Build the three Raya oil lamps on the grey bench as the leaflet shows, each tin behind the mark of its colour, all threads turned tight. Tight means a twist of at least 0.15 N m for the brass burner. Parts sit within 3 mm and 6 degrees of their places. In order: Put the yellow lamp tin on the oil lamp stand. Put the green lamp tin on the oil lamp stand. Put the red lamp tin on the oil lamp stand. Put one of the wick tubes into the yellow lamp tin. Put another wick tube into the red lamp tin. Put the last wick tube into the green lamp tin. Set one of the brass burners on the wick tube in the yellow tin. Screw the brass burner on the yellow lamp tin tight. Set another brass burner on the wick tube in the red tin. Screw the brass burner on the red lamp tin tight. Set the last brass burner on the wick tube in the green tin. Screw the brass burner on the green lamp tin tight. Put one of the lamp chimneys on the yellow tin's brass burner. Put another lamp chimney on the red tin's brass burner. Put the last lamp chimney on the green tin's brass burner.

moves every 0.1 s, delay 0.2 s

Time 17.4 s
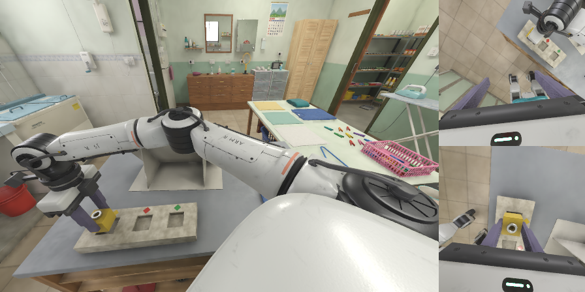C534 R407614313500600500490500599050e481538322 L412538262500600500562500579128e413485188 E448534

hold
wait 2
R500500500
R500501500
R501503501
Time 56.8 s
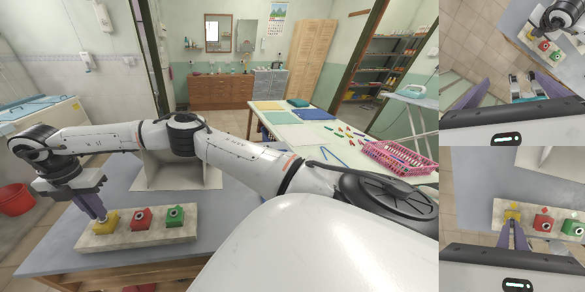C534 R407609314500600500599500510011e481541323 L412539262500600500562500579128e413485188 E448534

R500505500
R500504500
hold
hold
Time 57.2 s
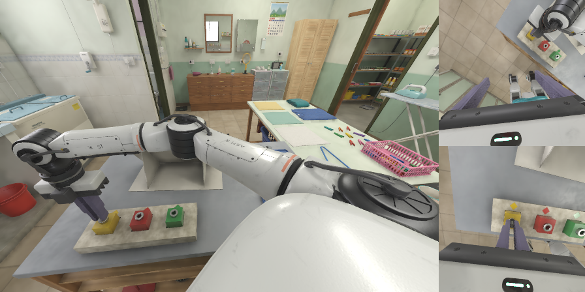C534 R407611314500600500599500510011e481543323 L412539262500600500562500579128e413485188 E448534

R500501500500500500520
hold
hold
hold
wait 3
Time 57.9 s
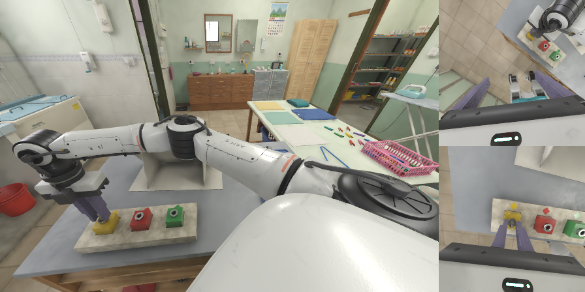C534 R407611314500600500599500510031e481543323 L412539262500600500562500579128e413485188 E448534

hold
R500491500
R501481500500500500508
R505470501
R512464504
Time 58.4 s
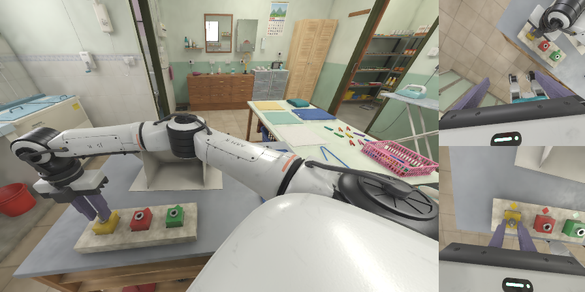C534 R407609314500600500599500510031e481542323 L412539262500600500562500579128e413485188 E448534

R528472510
R542486515
R549496519
R551501519
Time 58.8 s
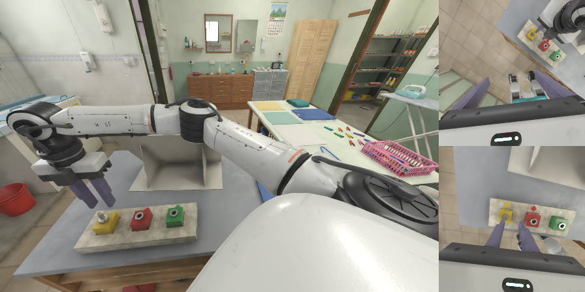C534 R416596317499600501599501510039e487536329 L412539262500600500562500579128e413485188 E448534

R552503518
R552503518
R552503518
R552503518
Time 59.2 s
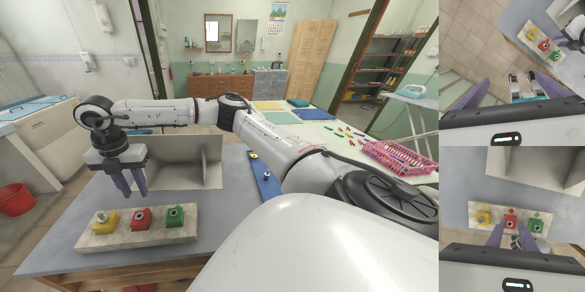C534 R438596325499600501599501510039e508536343 L412539262500600500562500579128e413485188 E448534

R552504518
R551504518
R551503518
R551503518
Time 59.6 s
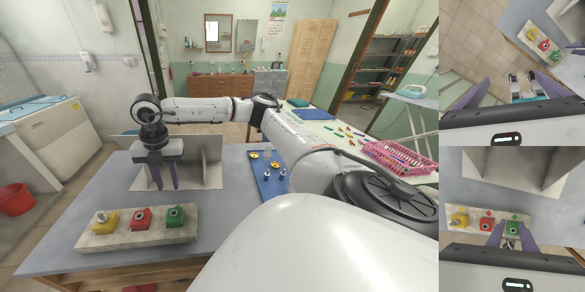C534 R460597333499600500599501510039e530538350 L412539262500600500562500579128e413485188 E448534

R551503518
R551503518
R551503518
R551502518
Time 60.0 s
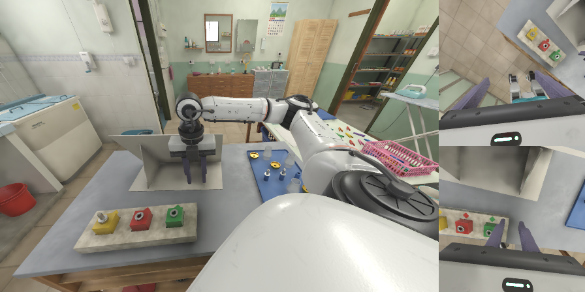C534 R482598341499600500599501510039e554539349 L412539262500600500562500579128e413485188 E448534

R550502518
R550502518
R551503518
R551503518
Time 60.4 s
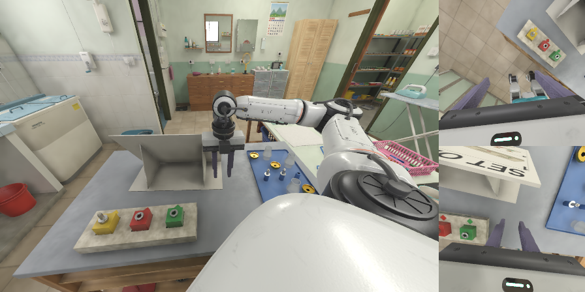C534 R505599349499600500599501510039e577540342 L412539262500600500562500579128e413485188 E448534

R551502518e534500472
R550502518e530502472
R550502518e527502472
R551503518e523501473
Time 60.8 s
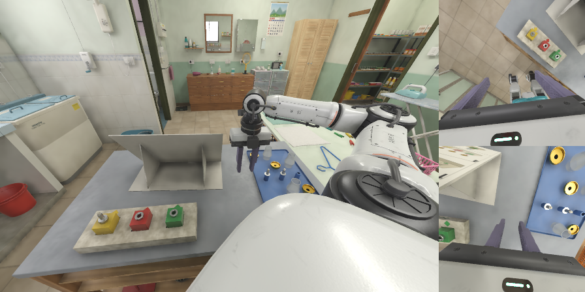C534 R527600357499600500599501510039e594539329 L412538262500600500562500579128e413485188 E448534

R551503518e519501475
R550502518e515501477
R550502519e513500480
R550503518e510500483
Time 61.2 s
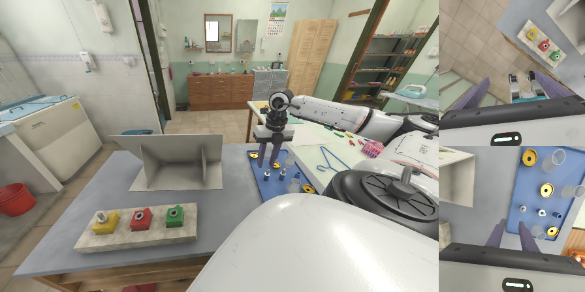C534 R549602365499600500599501510039e605540317 L412538262500600500562500579128e413485188 E448534

R546508516e507499488
R539514514e506500491
R523519509e503500495
R508521503e502500498
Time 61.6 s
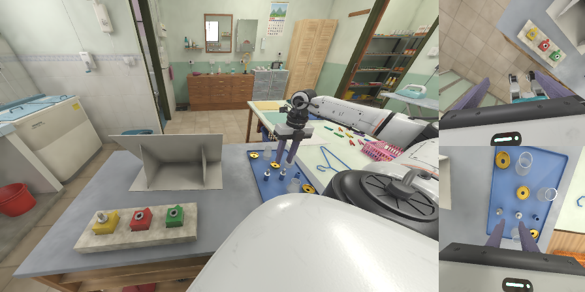C534 R570604372499600499599501510039e609540309 L412538262500600500562500579128e413485188 E448534

R500514500e501500500
R499505500e500501500
R499501500
hold
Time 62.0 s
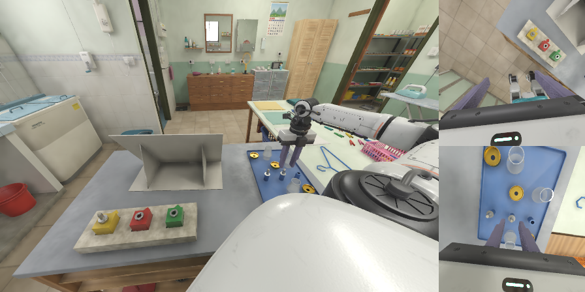C534 R574611374500600500599500510039e610540308 L412538262500600500562500579128e413485188 E448534

hold
hold
R500505500
R500512500
R500517501
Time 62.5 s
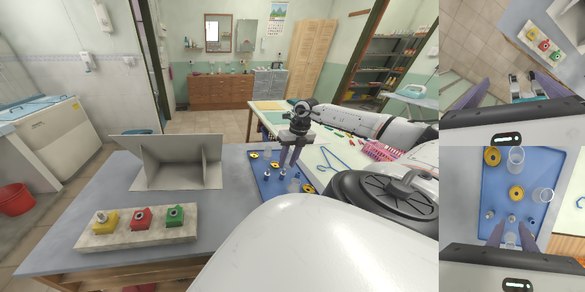C534 R574611374500600500599500510039e610540308 L412538262500600500562500579128e413485188 E448534

R500520500
R500517500
R500511500
hold
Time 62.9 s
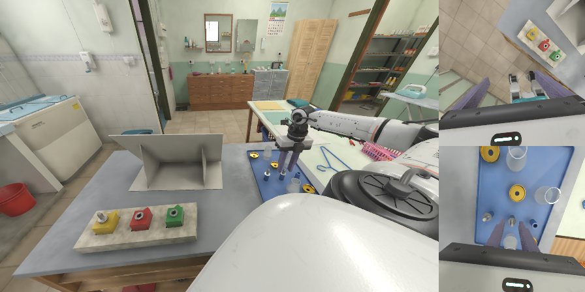C534 R574619374500600500599500510039e610540309 L412538262500600500562500579128e413485188 E448534

hold
R500500500500500500461
hold
hold
hold
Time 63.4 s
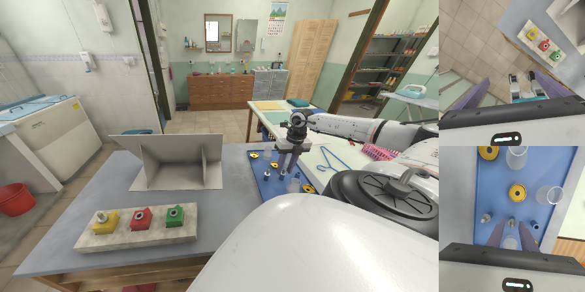C534 R574621374500600500599500510039e609540309 L412538262500600500562500579128e413485188 E448534

hold
hold
hold
hold
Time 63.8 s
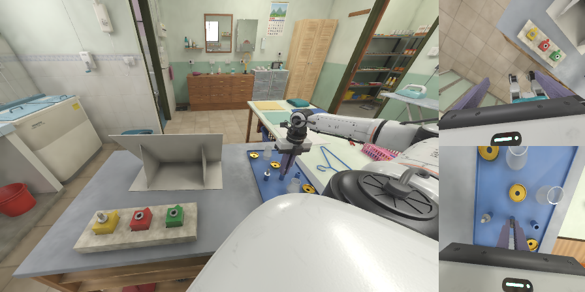C534 R574621374500600500599500510011e609540309 L412538262500600500562500579128e413485188 E448534

R500491500
R500481500e501502496
R500467500e502502497
R498457499e501499499
R487456494e499498503
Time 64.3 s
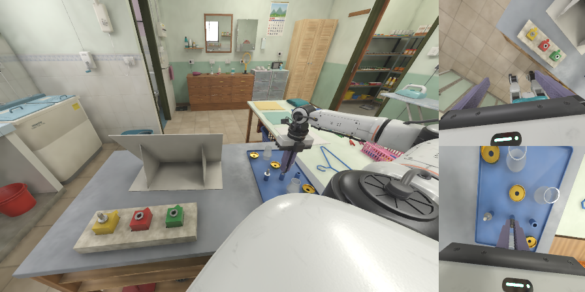C534 R574615374500600500599500510011e610541308 L412538262500600500562500579128e413485188 E448534

R473462489
R460477484
R453491481
R449497479
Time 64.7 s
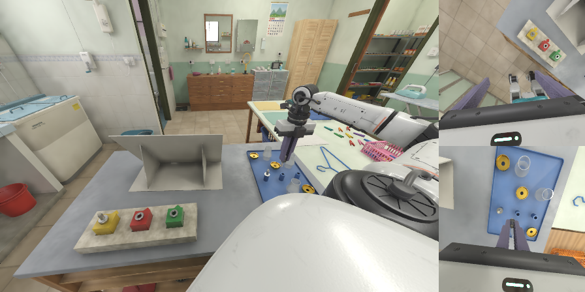C534 R566598371500600501600500510011e609540309 L412539262500600500562500579128e412485188 E448534

R448498479e487502521
R449498479e483503524
R449498479
R449498479
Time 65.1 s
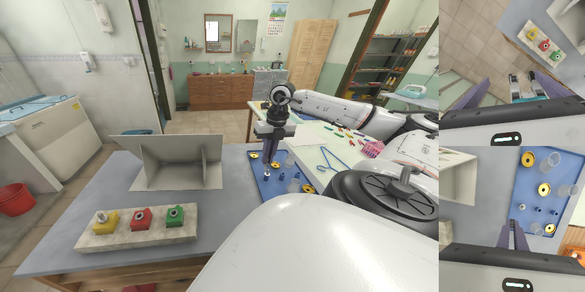C534 R544596362501600500599499510011e605539317 L412538261500600500562500579128e413485188 E448534

R449498479
R449498479
R449498479
R449498479
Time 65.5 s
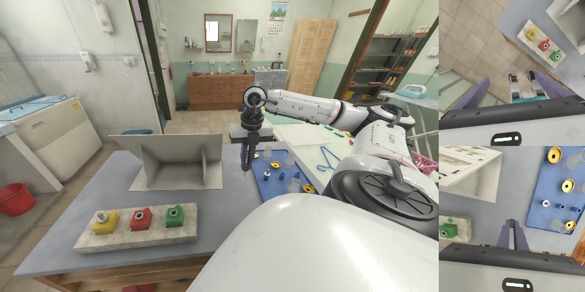C534 R521595352501600500599499510011e594539329 L412538262500600500562500579128e413485188 E448534

R449498479
R449497480e451497524 Le500499500
R449497480e449496520
R449498479e448497516
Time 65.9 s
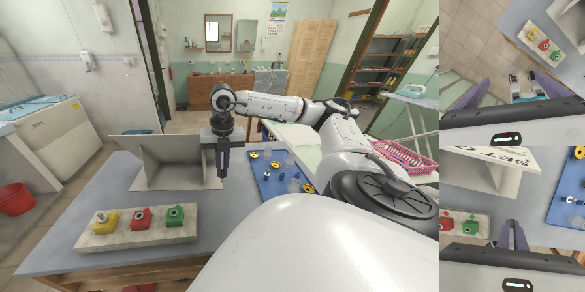C534 R499594343501600500599499510011e575540342 L412538262500600500562500579128e413485188 E448534

R449499479e446496511
R449498479e444497507
R449497480e446499503
R449497480e445497498
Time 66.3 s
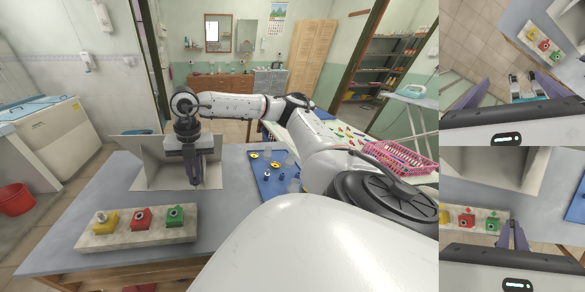C534 R476593334501600500599499510011e551538350 L412538261500600500562500579128e413484188 E448534

R449498479
R449498479
R449499480
R453503481
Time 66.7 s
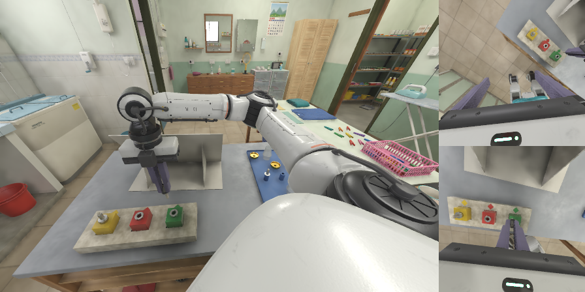C534 R454592324501600500599499510011e526537349 L412538262500600500562500579128e413485188 E448534

R459509484
R476517491
R492522498
R500516501
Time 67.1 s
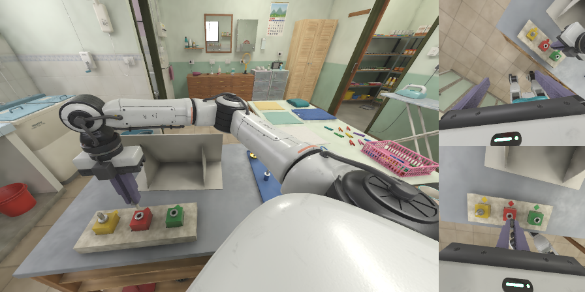C534 R435595317501600500599499510011e506537342 L412538262500600500562500579128e413485188 E448534

hold
hold
hold
hold
hold
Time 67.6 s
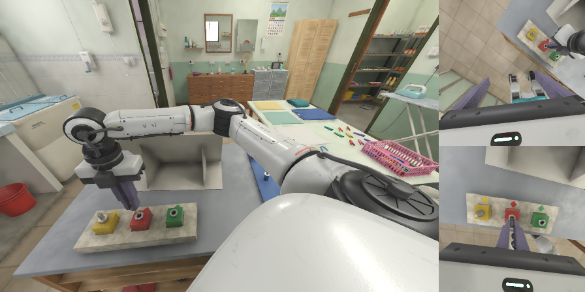C534 R434600316500600500599500510011e505540342 L412538262500600500562500579128e413485188 E448534

hold
R500502500
R500504501
R500506501
R500506501
R500505500
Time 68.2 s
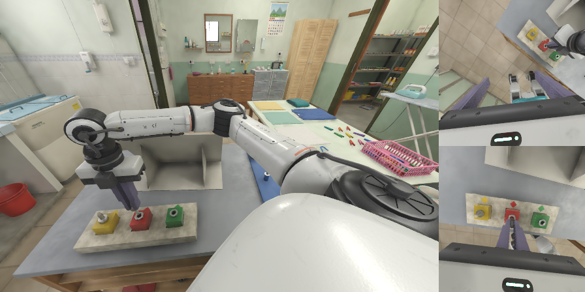C534 R434601317500600500599500510011e505540342 L412538262500600500562500579128e413485188 E448534

R500505500
R500506500
R500506500
R500506500
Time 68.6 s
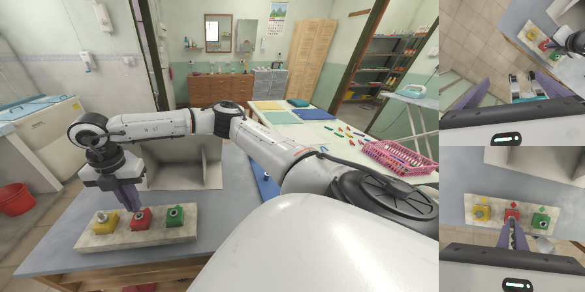C534 R434603317500600500599500510011e505541342 L412538262500600500562500579128e413485188 E448534

R500505500
R500505500
R500505500
R500506500
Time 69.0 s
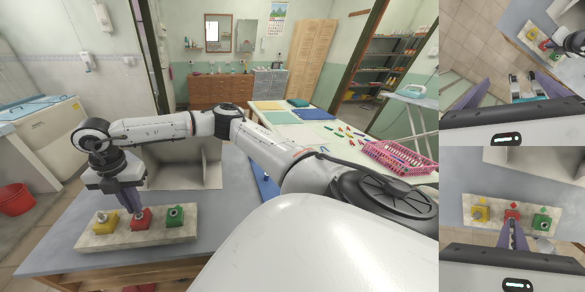C534 R434606317500600500599500510011e505542342 L412538262500600500562500579128e413485188 E448534

R500506500
R500505500
R500505500
R500506500
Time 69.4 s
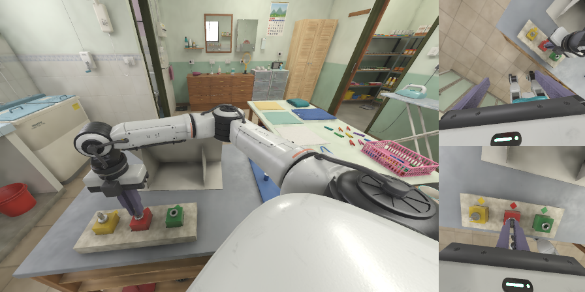C534 R434608317500600500599500510011e505544342 L412538262500600500562500579128e413485188 E448534

R500506500
R500505500
hold
hold
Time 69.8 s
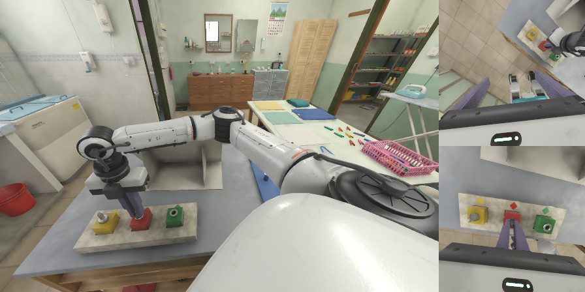C534 R434611317500600500599500510011e505545342 L412538262500600500562500579128e413485188 E448534

R500501500500500500520
hold
hold
hold
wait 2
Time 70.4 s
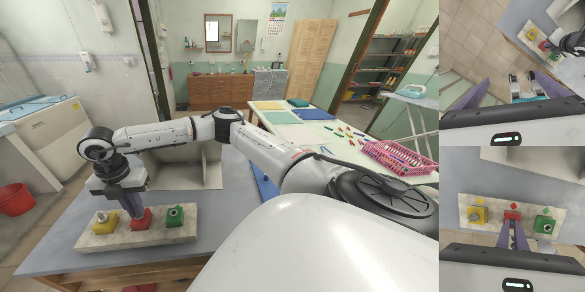C534 R434611317500600500599500510023e505545342 L412538262500600500562500579128e413485188 E448534

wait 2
R500492500
R501481501500500500508
R506469503
R513463506
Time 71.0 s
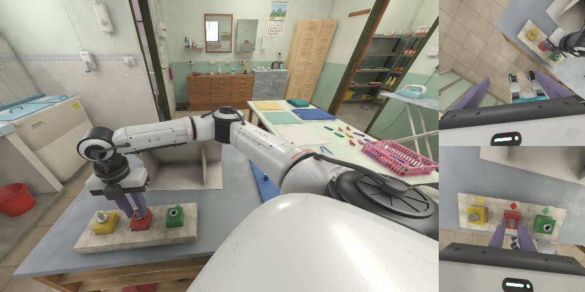C534 R434610317500600500599500510031e505544342 L412538262500600500562500579128e413485188 E448534

R528472513
R542487519
R549498523
R550502523e553498512
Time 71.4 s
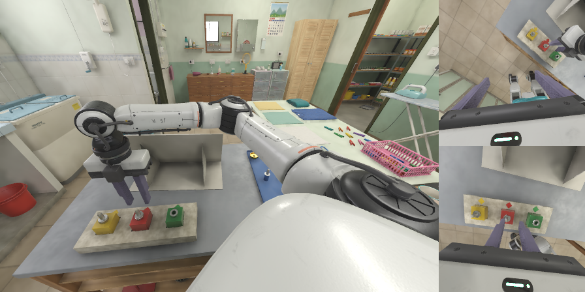C534 R441596320499600500599501510039e512539345 L412538262500600500562500579128e413485188 E448534

R550504522e553500508
R550504523e554503504
R550504523e553504500
R550503523e553502495
